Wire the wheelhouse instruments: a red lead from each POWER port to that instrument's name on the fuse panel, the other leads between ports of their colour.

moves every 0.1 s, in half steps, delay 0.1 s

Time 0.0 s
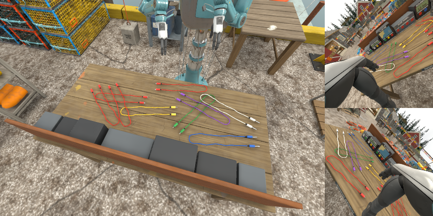C559 R499645450500600500502500400096t515488623i521606624m504606625e468625534 L575641456500600500498500600096t515512623i521394624m504394625e624637510

hold
Lm500502500
Li498500500m500519499
Li496500500m500544485
Li495500500m501555462
Lm502542456
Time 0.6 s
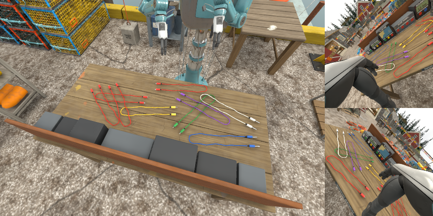C559 R499645450500600500502500400096t515488623i521606624m504606625e468625534 L575641456500600500498500600076t515512623i517395624m505447600e624637510

Li498500500m502518468
hold
Lm500501494
Lm500500496
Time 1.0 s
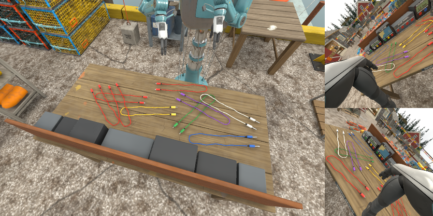C559 R499645450500600500502500400096t515488623i521606624m504606625e468625534 L575641456500600500498500600072t515512623i516395624m506456578e624637510

Rm500498500
Ri498500500m500481499
Ri496500500m500456485
Ri495500500m501445462
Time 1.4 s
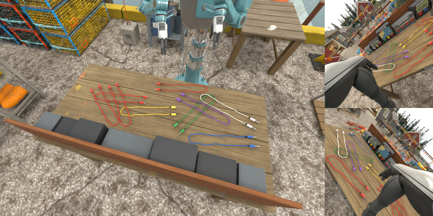C559 R499645450500600500502500400092t515488623i519605624m504584623e468625534 L575641456500600500498500600072t515512623i516395624m506456575e624637510

Rm502458456
Ri498500500m502482468
hold
Rm500499494
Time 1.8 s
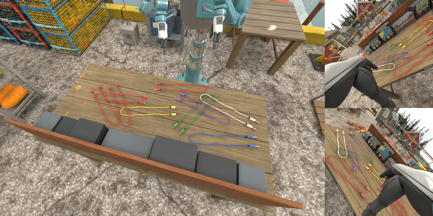C559 R499645450500600500502500400072t515488623i516605624m506544579e468625534 L575641456500600500498500600072t515512623i516395624m506456575e624637510

Rm500500496
R500504500 L500504500e506502494
R500512500m500500498e498510500 L500512500e517508479
R500526500e496522500 L500524500e523518469
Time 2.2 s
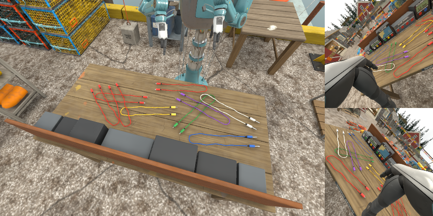C559 R499646450500600500502500400072t515488623i516605624m506544575e468626534 L575643456500600500499500600072t515512623i516395624m506456575e626638508

R500538500e494532498 L500536498e523528467
R500546500e496540500 L500548500e521536473
R500554500e498544504 L500556500e516544487
R500554498e498544502 L500554500e506546496
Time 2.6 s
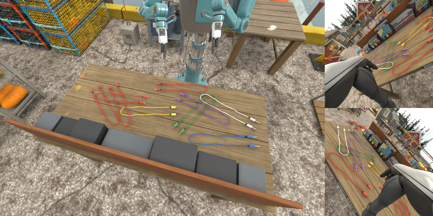C559 R499657450500600500502500400072t515488623i516605624m506544574e467634534 L575654456500600500498500600072t515512623i516395624m506456575e630645503

R500546500e498542500 L500546500e500546498
R500542500e498540498 L500542500e498544498
R500542500e498540498 L500542500e498544498
R500544500e498540498 L500542500e496546502
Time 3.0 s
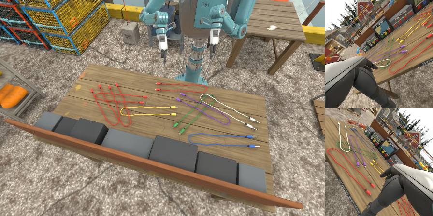C559 R499665450500600500502500400072t515488623i516605624m506544574e466643534 L575662456500600500498500600072t515512623i516395624m506456575e630655503

R500544500e498540498 L500542500e494548504
R500542500e496540498 L500542500e492548506
R500542500e496540498 L500544500e492550508
R500544500e498540498 L500544500e490550508
